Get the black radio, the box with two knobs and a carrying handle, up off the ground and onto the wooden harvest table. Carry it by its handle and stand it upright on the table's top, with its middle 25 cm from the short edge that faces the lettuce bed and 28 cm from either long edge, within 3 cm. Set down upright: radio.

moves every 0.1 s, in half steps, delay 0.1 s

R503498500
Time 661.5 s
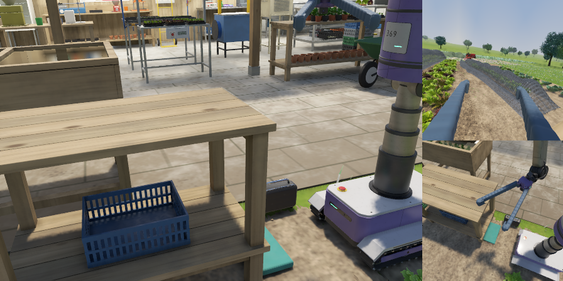C523 R592524519485522404401499515190e583395621

R503514510506502498500
R501538527518504497500
R500560543526506495500
R501578557532508493500
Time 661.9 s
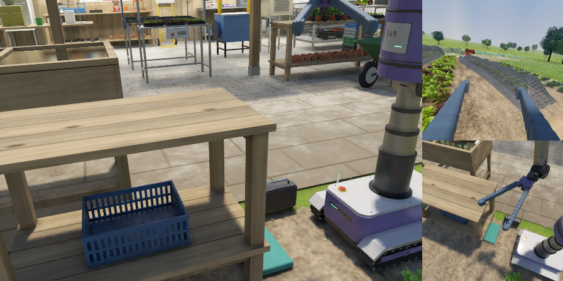C523 R591532524483533407402499518190e585392623

R499586566534508489500
R500584570534508489500
R503582573533508487500
R503580573532510489491
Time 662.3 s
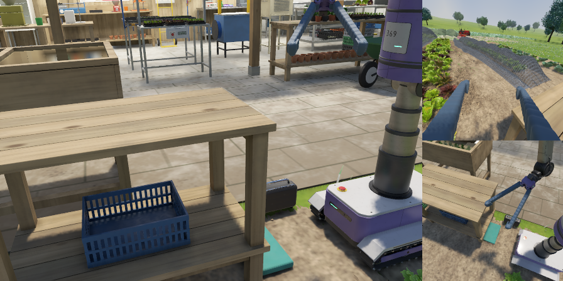C523 R591551539481554418403502524190e587389627

R498580574529510488500
R500580576528510487483
R498578577525510486500
R497578575522510489491
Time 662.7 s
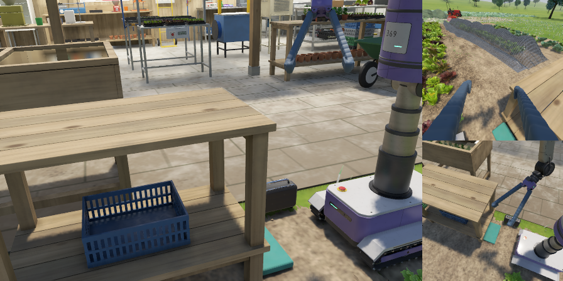C523 R590569556480569430406506532173e586391632

R496580574518512491500
R494578575516514491491
R494576575513514490500
R497578575510514493491
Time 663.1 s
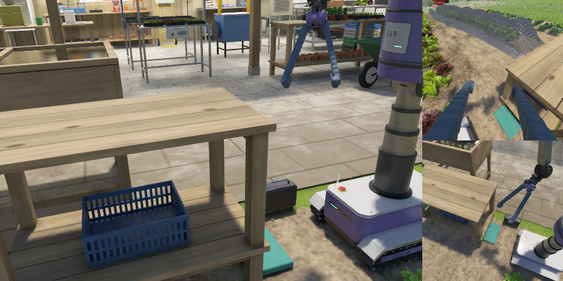C523 R589587572480577439410509542155e582402642

R496580574508516494500
R493578573505516494491
R494578572502516496500
R496578574502518499491
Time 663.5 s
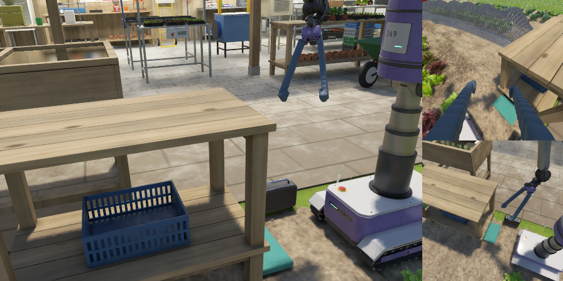C523 R587605588476578443415512552137e580420659

R494580572502518499500
R496580571503518498492
R497580572504518499500
R499580571503518500491
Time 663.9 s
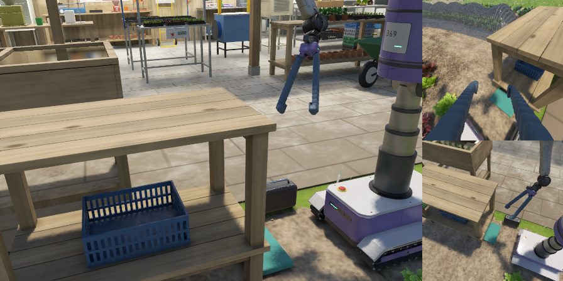C523 R586624604470578446423513562120e582440678

R499580571503518500500
R498580574504518502491
R499578571506518501500
R500580573506518501491
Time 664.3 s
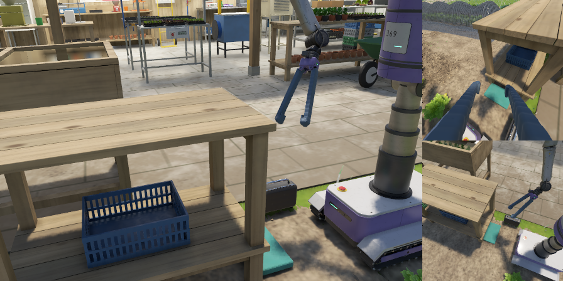C523 R586642620463578450431513572103e590460695

R500580573506520501500
R501580572507520502491
R503578570507518502500
R504580572507518502491
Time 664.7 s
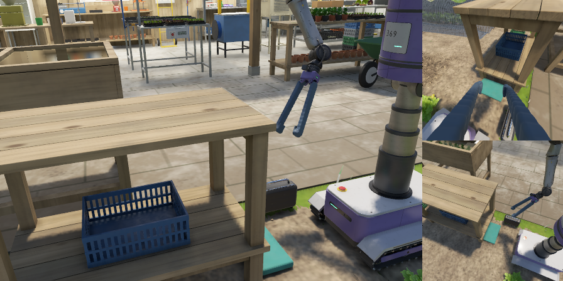C523 R586660636455579457441511580085e601478708

R504580575507520502500
R506580574507520502500
R504578572507520502500
R504578572508520501500
